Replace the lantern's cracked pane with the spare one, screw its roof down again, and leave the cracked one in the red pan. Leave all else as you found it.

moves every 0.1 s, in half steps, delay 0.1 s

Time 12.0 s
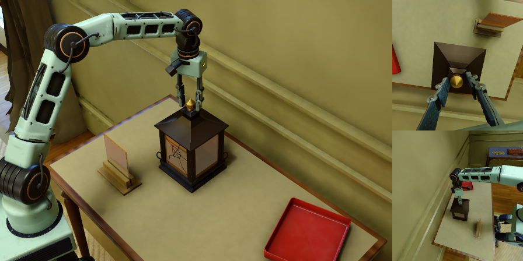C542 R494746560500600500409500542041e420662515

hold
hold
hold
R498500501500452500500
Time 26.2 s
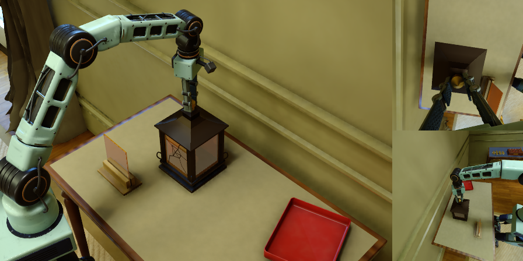C542 R494746560501600500470500405029e426660506

R499500502499398502500
R499500502498398499500
R499500502500398500500
R499500502500398500500
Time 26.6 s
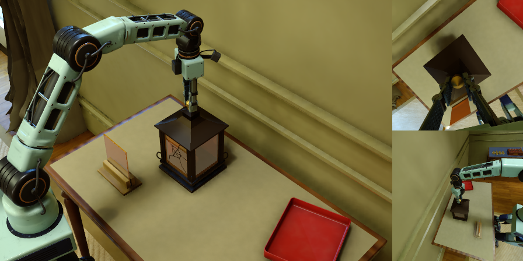C542 R494746560500600500545500411029e429659503

R499500504500398500500
R499500504500398500500
R499500504500398500500
R499500504500398500500
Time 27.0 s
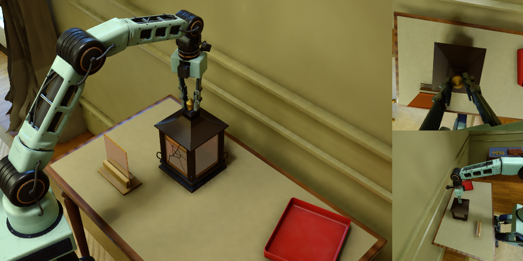C542 R494746560500600500595500468029e432659500

R497500503500398500500
R497500503500398500500
R497500503500398500500
R498502501500396500500
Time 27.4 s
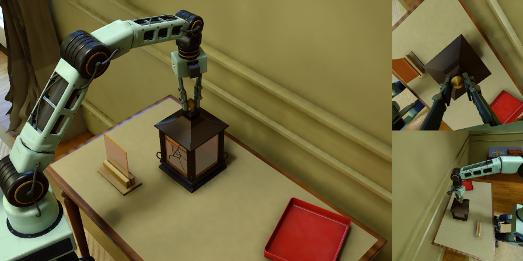C542 R494746560501600500591500542029e435660497

R498500501499404502500
R498500501499442502500
hold
hold
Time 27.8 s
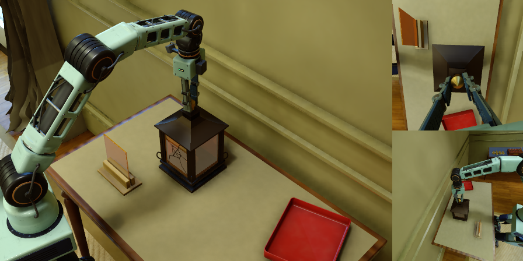C542 R494746560500600499547501588029e438661495

R498500501502500501500
hold
hold
hold
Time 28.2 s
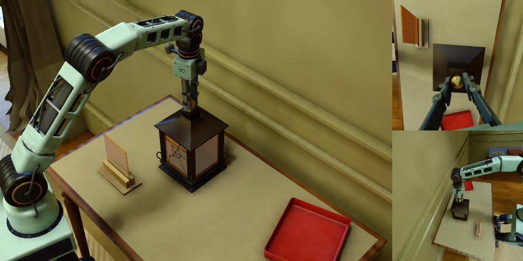C542 R494746560500600500545500589029e438660494

R498496501
R498492501
R498488501
R498488501
hold
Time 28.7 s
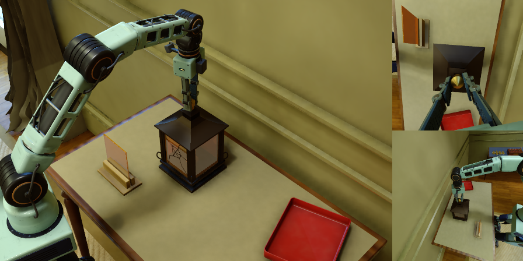C542 R494745560500600500545500589029e438660494

hold
R498498501
hold
R498496501
R496488499500504500500
R491478493500508500500
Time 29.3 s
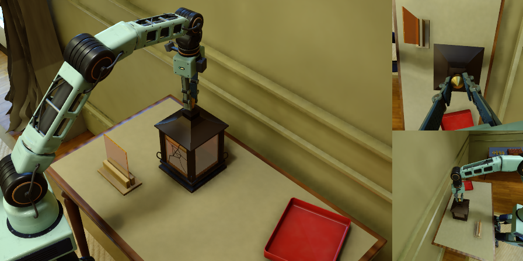C542 R494744560500600500545500589029e438660494

R483462479500514500500
R473452462500522500500
R462462442500530500500
R449482430499534502500
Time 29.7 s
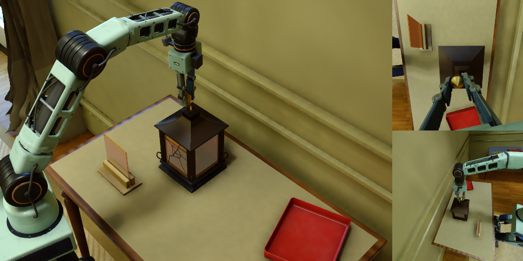C542 R491737556501600500554500584029e433655490

R446510425498536501500
R446536425498536501500
R450556432499534502500
R455566438499534502500
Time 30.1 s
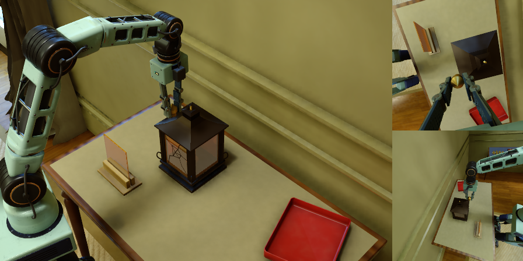C542 R479739540501600500574499567029e419646480

R460576443498536501500
R462582448498536499500
R467588454500534500500
R470590459500534500500
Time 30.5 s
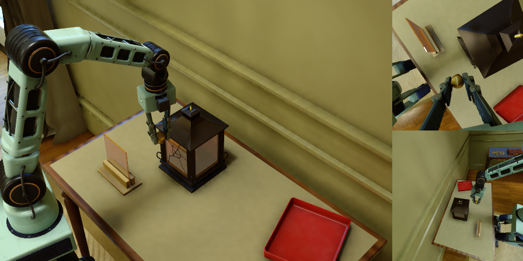C542 R470755528500600500589500545029e413643476

R475596464500536500500
R477596469500536500500
R479598471500534500500
R482598476500534500500
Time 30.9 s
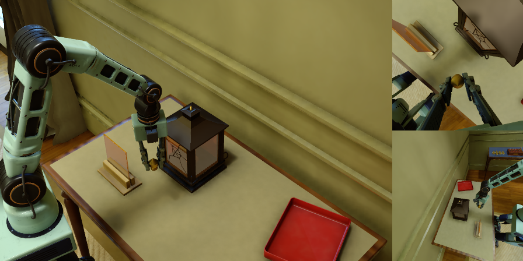C542 R464779519500600500599500516029e419646480

R486600482500534500500
R488602484500534500500
R492596490500530500500
R494588492500526500500
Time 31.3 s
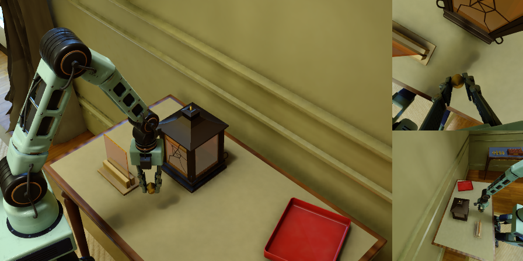C542 R461798515499600500600501494029e429652487

R497564497498516499500
R499542498499508498500
R500522500
R500510500
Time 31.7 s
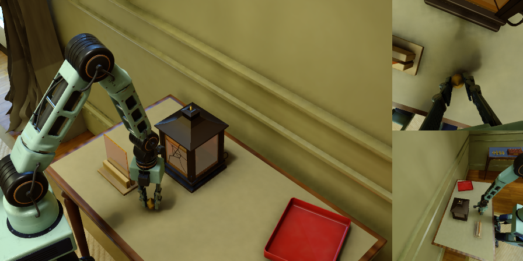C542 R460813514500600499598500480029e438661496

hold
hold
R500502500502500501517
hold
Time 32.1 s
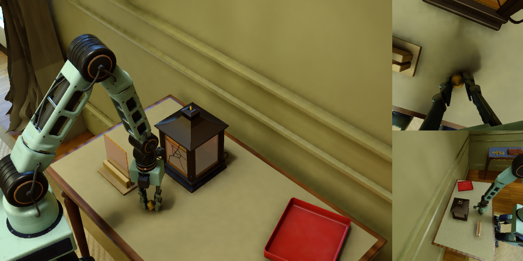C542 R460815514500600499598500480029e439662497

hold
hold
hold
hold
R500494500500500500510
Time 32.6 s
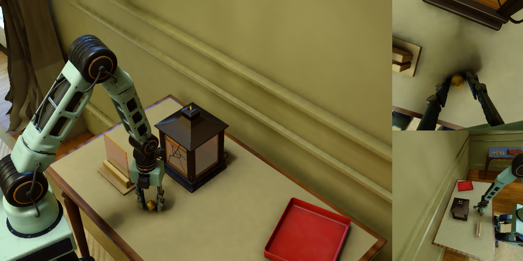C542 R460815514500600500598500480046e439662496

R500484500
R500484500
R500492500e501496488
Re512500480
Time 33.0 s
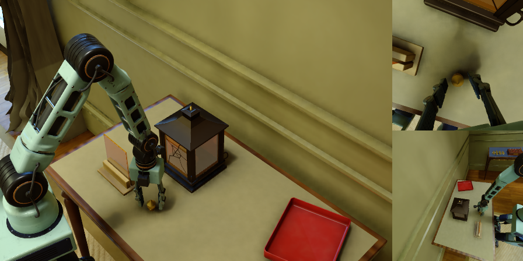C542 R460812514500600500598500480056e438660495

Re517502476
Re518504474
Re520504472
Re520506472
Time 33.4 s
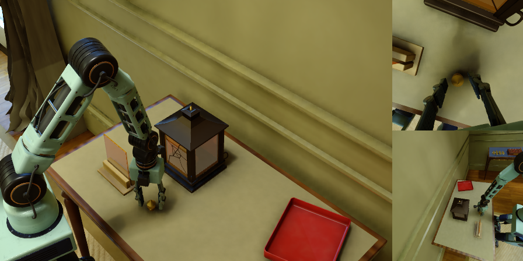C542 R460812514500600500598500480056e441660490

Re521506470
Re522508467
Re525510463
Re525512463
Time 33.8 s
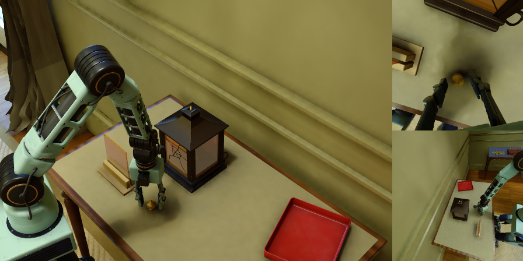C542 R460812514500600500598500480056e445662484

Re525514461
Re529518456
Re530520452
Re530526450
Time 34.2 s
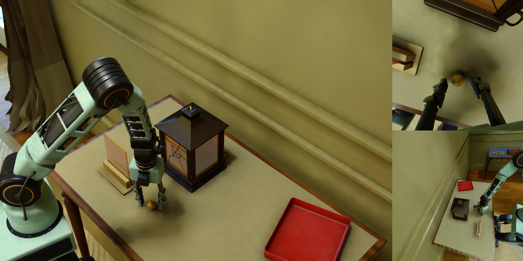C542 R460812514500600500598500480056e451665475

Re531530446
Re534536443
Re535542441
Re533548439
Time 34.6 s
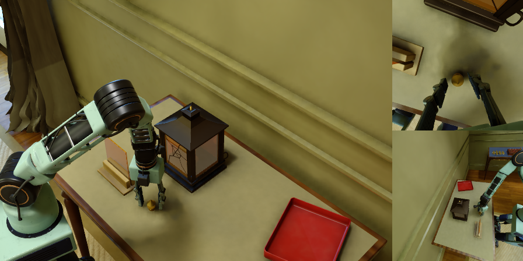C542 R460812514500600500598500480056e460673460

Re534556437
Re534564437
R500500500500502500514e532570438
R500484500500504500500e510534457
